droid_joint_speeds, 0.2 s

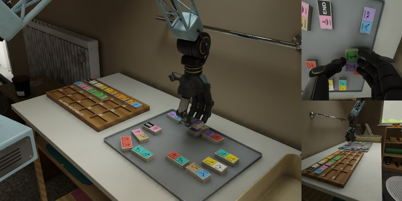R joints 26 45 9 99 -13 32 4, 726 -246 842, 7 -4 -100, 97 -23 8, 31, tips 0 -28 175, 30 26 178, 0 26 178, -30 26 178. Torso joints 505. Camera -145 -607 1365, 76 47 -44, 53 -85 1

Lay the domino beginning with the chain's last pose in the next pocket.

[-0.45, -0.11, -0.11, 0.25, 0.02, -0.21, 0.40, 0.90, 0.000, 0.000, 0.000, 0.000, 0.000, 0.000, 0.000, 0.000, 0.000, 0.000, 0.000, 0.000, 0.000]
